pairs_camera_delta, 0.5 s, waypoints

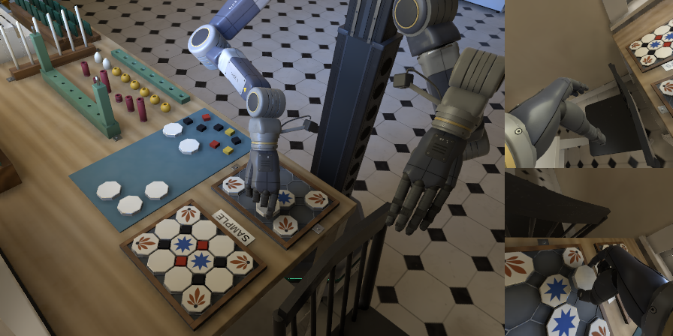R 37 85 922, -4 72 69, 0 69 -72, 34, tips 15 13 124, 15 79 125, 6 45 63, -10 42 56, -22 41 51. L 271 57 692, -4 72 69, 56 -56 61, 96, tips 15 12 123, 21 -106 124, 4 -106 125, -13 -107 122, -28 -104 102. Base. Camera 741, 4 -72 -69

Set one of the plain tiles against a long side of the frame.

R: position x=+0 y=+6 z=+7 rotation rx=+0.0 ry=+0.3 rz=+0.3 grip=-15 thumb thumb_x=+1 thumb_y=+12 thumb_z=-2 index index_x=+1 index_y=-12 index_z=-2 middle middle_x=+0 middle_y=+0 middle_z=+0 ring ring_x=+0 ring_y=+0 ring_z=+0 little little_x=+1 little_y=+0 little_z=+1 | L: position x=+0 y=+0 z=+0 | base forward=+0 left=+0 turn_left=+0.0
